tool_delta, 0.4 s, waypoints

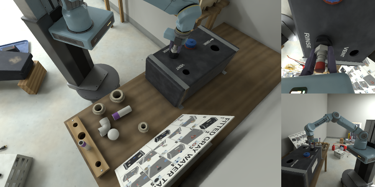R 177 518 557, 0 100 0, 86 0 -51, 29. Camera 729, 0 86 51, 100 1 0

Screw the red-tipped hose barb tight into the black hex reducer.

R491495499500500593495
